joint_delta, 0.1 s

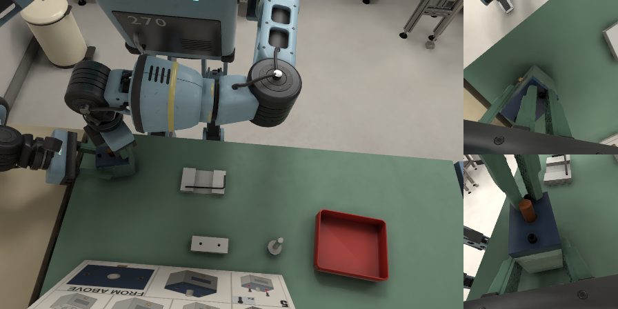R joints 90 50 -79 102 125 -58 -70, 451 -106 31, -19 80 -57, 97 24 0, 48. L joints 113 4 -85 91 89 -96 -141, 437 -58 85, 1 1 -100, 75 67 2, 12. Torso joints 434. Base. Camera 768 176 740, -46 1 -89, -7 100 5

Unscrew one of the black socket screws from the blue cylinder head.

R500500500500500501499490 L497502504504495500276500
